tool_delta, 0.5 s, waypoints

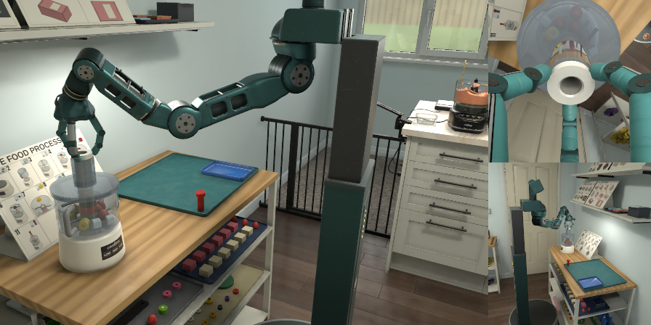R -421 378 1060, 2 100 2, 91 -1 -42, 48, tips 0 -31 152, 29 16 153, -28 16 153. Base. Camera 699, 1 35 94, 100 -2 0

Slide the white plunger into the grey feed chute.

R529496447500500500516t500491500i507504499m493504500 B500500500
